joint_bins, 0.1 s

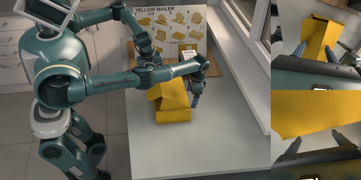R joints 84 -4 -109 22 -68 81 32, 609 -61 69, -10 9 -99, 14 99 7, 104. L joints 89 23 -91 105 -104 85 -15, 454 28 158, 23 -4 -97, 96 -14 23, 65. Torso joints 436. Base. Camera 180 -1105 1056, 12 76 -64, 98 -19 -5

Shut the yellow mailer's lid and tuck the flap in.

128 128 128 127 128 128 128 242 128 128 128 128 128 128 128 149 128 128 128 128
